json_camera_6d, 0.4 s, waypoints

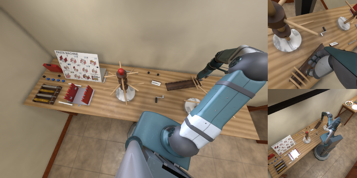R 585 -91 775, 59 24 77, -79 40 47, 16, tips 16 31 124, 23 62 125, 6 62 125. Base. Camera 1737, 0 -43 -90
{"arm": {"position": [0.585, -0.091, 0.775], "rotation": [0.196, 0.885, -0.423, -0.786, 0.400, 0.472], "gripper": 0.016, "thumb": [0.016, 0.031, 0.124], "index": [0.023, 0.062, 0.125], "middle": [0.006, 0.062, 0.125]}, "base": [0.000, 0.000, 0.000]}

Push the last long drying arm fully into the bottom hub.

{"arm": {"position": [0.646, -0.083, 0.931], "rotation": [0.158, 0.895, -0.416, -0.790, 0.368, 0.491], "gripper": 0.015, "thumb": [0.016, 0.031, 0.124], "index": [0.023, 0.062, 0.125], "middle": [0.007, 0.062, 0.125]}, "base": [0.000, 0.000, 0.000]}
